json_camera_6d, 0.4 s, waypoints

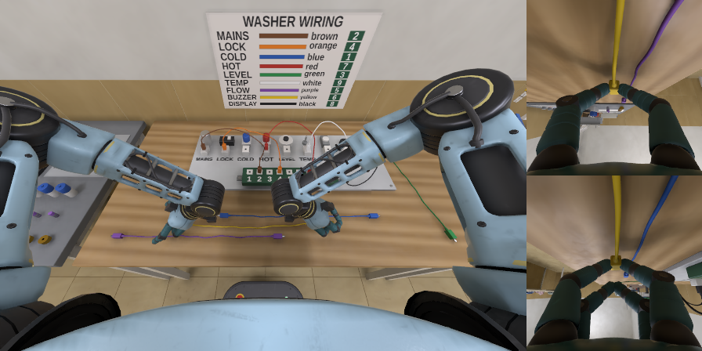R 212 142 535, 72 41 56, 1 -81 58, 7, tips 19 -9 130, 19 14 130, -19 5 130, -19 -5 130. L -287 142 536, -72 40 56, 0 81 -58, 8, tips 18 11 130, 19 -13 131, -19 -55 133, -19 59 131. Base. Camera 561, 0 -58 -81
{"right": {"position": [0.212, 0.142, 0.535], "rotation": [-0.695, 0.413, 0.588, 0.012, -0.811, 0.585], "gripper": 0.007, "thumb": [0.019, -0.009, 0.130], "index": [0.019, 0.014, 0.130], "middle": [-0.019, 0.005, 0.130], "ring": [-0.019, -0.005, 0.130]}, "left": {"position": [-0.287, 0.142, 0.536], "rotation": [0.690, 0.419, 0.590, 0.001, 0.815, -0.580], "gripper": 0.008, "thumb": [0.018, 0.011, 0.130], "index": [0.019, -0.013, 0.131], "middle": [-0.019, -0.055, 0.133], "ring": [-0.019, 0.059, 0.131]}, "base": [0.000, 0.000, 0.000]}

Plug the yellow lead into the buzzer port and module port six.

{"right": {"position": [0.212, 0.097, 0.472], "rotation": [-0.937, 0.200, 0.287, 0.006, -0.812, 0.584], "gripper": 0.000, "thumb": [0.019, 0.011, 0.118], "index": [0.019, -0.022, 0.107], "middle": [-0.019, -0.027, 0.107], "ring": [-0.019, 0.026, 0.107]}, "left": {"position": [-0.285, 0.099, 0.472], "rotation": [0.932, 0.141, 0.333, 0.069, 0.833, -0.549], "gripper": 0.000, "thumb": [0.019, -0.003, 0.123], "index": [0.019, 0.013, 0.117], "middle": [-0.019, -0.055, 0.133], "ring": [-0.019, 0.059, 0.131]}, "base": [0.000, 0.000, 0.000]}
